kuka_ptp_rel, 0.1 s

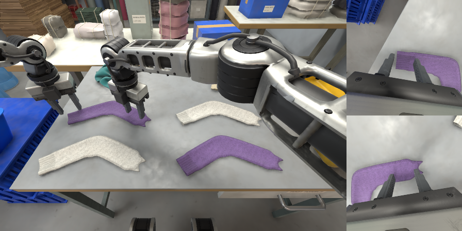R joints 88 -17 -101 47 -84 81 -87, 469 133 776, 0 0 -100, -48 -88 0, 48. L joints 106 56 -124 84 -78 70 -134, 486 367 777, 0 0 -100, 38 -93 0, 48. Torso joints 287. Base. Head 0 49. Camera 118 0 1157, 66 0 -75, 0 -100 0

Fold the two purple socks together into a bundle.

; hold
